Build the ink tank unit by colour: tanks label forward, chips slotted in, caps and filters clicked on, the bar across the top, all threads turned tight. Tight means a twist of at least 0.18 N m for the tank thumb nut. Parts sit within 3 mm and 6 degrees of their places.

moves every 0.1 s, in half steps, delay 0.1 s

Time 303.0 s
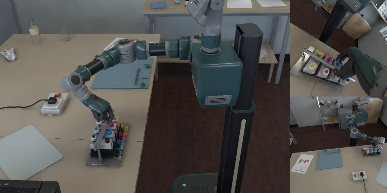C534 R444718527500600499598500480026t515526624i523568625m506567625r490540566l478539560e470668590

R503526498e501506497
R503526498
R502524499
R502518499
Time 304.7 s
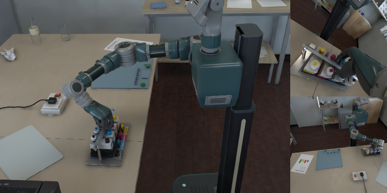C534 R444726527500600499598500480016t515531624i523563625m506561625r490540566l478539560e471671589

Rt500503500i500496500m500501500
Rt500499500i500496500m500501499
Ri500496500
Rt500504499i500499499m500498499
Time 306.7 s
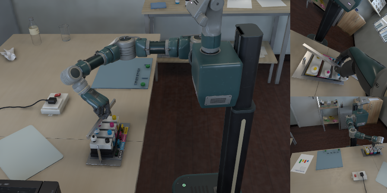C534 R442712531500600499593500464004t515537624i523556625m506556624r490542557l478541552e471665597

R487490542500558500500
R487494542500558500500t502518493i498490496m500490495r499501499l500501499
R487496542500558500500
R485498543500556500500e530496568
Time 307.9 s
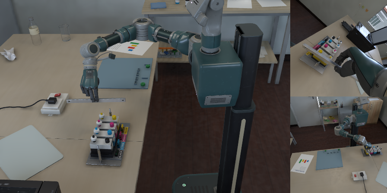C534 R432710559500600500494500400004t515537624i523556625m507555624r489543556l478542551e491661638

R487500542500556500500
R487502542500558500500
R485504543500558500500
R484506541500556500500e525486520
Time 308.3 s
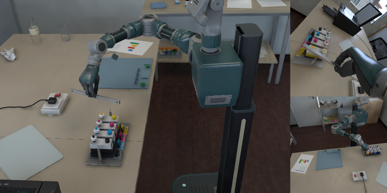C534 R429711569500600500454500411004t515537624i523556625m507555624r489543556l478542551e499660646

R486510540502556499500e524484518
R486512540502558499500e520488514
R487514542500558500500
R487518542500558500500i499491497m498490495
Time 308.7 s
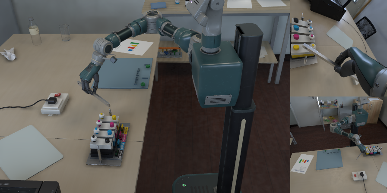C534 R426713578500600501422500438004t515537624i523556625m507555624r489543556l478542551e504657649

R487526542500558500500
R486536540500556500500
R486546540502556499500
R489558536502552499500
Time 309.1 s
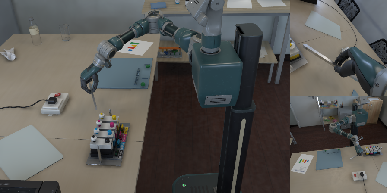C534 R422719587500600500403500475004t515537624i524556625m506555624r489543556l478542551e506658651

R490568531500544500500e485522490
R494572522500532500500e485524490
R496570514500520500500e486524487
R500560504500510500500
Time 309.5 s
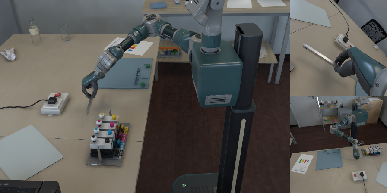C534 R420734595501600500400501508004t515537624i524556625m506555624r489543556l478542551e502664648

R501542502
R502526499
hold
hold
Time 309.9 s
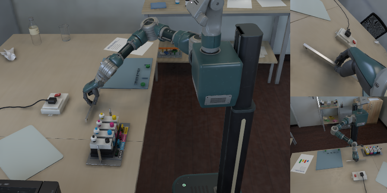C534 R419743596500600500401500511004t515537624i524556625m506555624r489543556l478542551e502667648

hold
hold
R503504498t501517494i498491496
R503510498
R501512497
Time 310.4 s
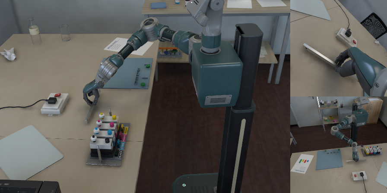C534 R420743595500600500401500511004t515537624i523556625m506555624r489543556l478542551e501667648

R501510497
R502508499
R502506499
R502502499
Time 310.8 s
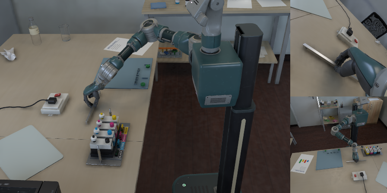C534 R420746595500600500401500511004t515536624i523555625m506555624r489543556l478542551e501669647

R502502499t501514495i499494497m500493496
Rt500505499i500498499m500497499
Rt500499500i500501500m500501500
Rt500498500i500501500
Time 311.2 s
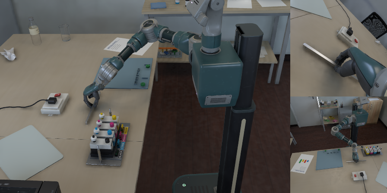C534 R419746595500600500401500511005t515536624i523556625m506556625r489543556l478542551e501669647

Rt500498500i500502500m500502500
Rt500498500i500502500m500502500
Rt500495500i500506500m500507500r500499501l500499501
Rt500492500i500509500m500510500r500500503l500500503
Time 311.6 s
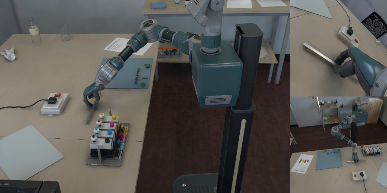C534 R419747595500600500401500511012t515532624i523560625m506559624r489543556l478542551e501669647

Ri500508500r500499504l501499504
Ri500505501m500505501l501498505
Rr501497504
Rr501498504l500500502
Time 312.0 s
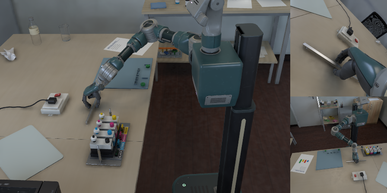C534 R419747595500600500401500511027t515526624i523568625m506568625r490542561l478540556e501669647

R503498498r500499504l500500502
R506496499
R510496497r500500502l501499502
R512496498
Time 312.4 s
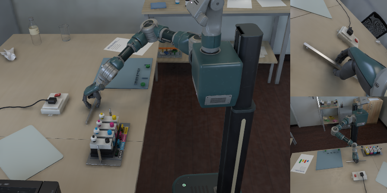C534 R420746595500600500401500511027t515525624i523568626m506568625r490540565l478540559e501669647

R512496498r500500501
R512496498
R511498496
R511500496
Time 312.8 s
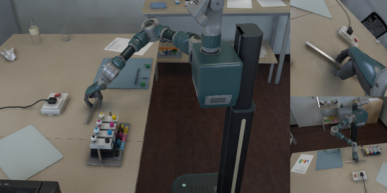C534 R422746595500600500401500511028t515525624i523568626m506568625r490540566l479539559e502669648

R511500496
R511498499
R509496500
R506494499
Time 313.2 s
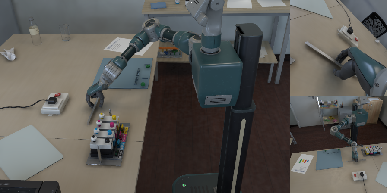C534 R424746595500600500401500511028t515525624i523568626m506568625r490540566l479539559e503669649

R503492498
R502484496
R502474496
R501468497e501482502
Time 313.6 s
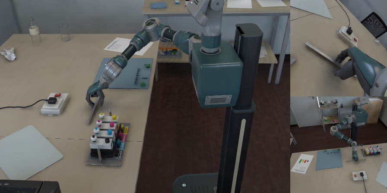C534 R425744595500600500401500511028t515525624i523568626m506568625r490540566l479539559e504668649

R499466498
R499474498
R500482500
hold
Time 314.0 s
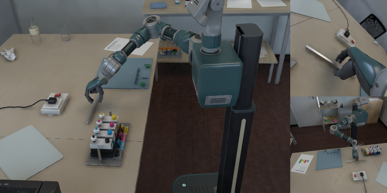C534 R424738595500600500401500511028t515525624i523568626m506568625r490540566l479539559e504665650

R502494499
hold
hold
R497510499
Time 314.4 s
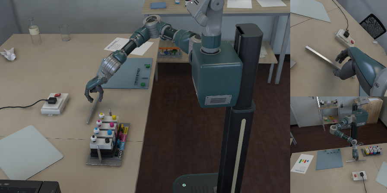C534 R424737595500600500401500511028t515525624i523568626m506568625r490540566l479539559e505665650

R493520500
R492530498
R495534499
R499532498
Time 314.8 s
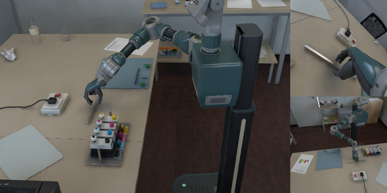C534 R423742595501600500401501511028t515525624i523568626m506568625r490540566l479539559e503666649

R502524499
R506514499
R508504498
R510498497
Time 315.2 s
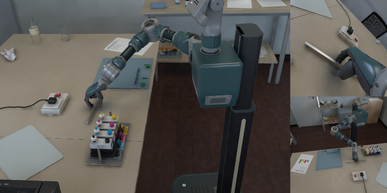C534 R423747595500600500401500511028t515525624i523568626m506568625r490540566l479539559e503669648

R508494498
R508492498
R508492498
R508492498
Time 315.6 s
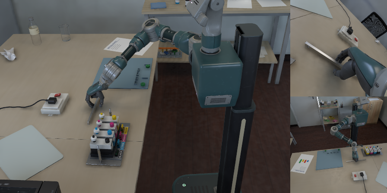C534 R424746595500600500401500511028t515525624i523568626m506568625r490540566l479539559e504669649

R508492498
R510494497
R511496496
R512498498
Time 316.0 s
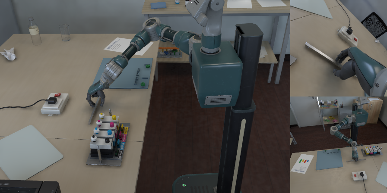C534 R426744595500600500401500511028t515525624i523568626m506568625r490540566l479539559e505668650

R512498498
R511494499
R506486499
R499476498e501484502
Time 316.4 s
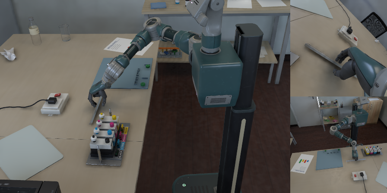C534 R428744595500600500401500511028t515525624i523568626m506568625r490540566l479539559e505668651

R495468499
R492468498
R493474500
R496484500
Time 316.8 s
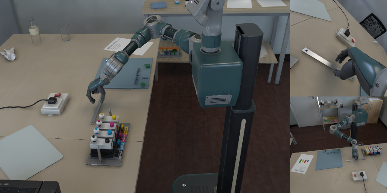C534 R426737595500600500401500511028t515525624i523568626m506568625r490540566l479539559e505665651

hold
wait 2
Rt500499500i500502500
Rt500491502i499511502m499492494
Rt500478502i496525501m499481478
